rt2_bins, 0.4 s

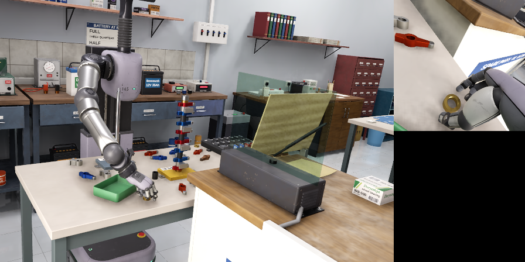R 617 -152 12, -18 33 -93, 87 49 0, 29, tips 13 11 104, 12 67 105, 5 37 63, -8 34 56. Base. Camera 1639 -750 586, -76 59 -26, 59 80 10

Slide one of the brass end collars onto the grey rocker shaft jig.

0 128 128 128 128 128 128 176 127 132 128 128 126 128 128 128 128 128 128 128 128 128 128
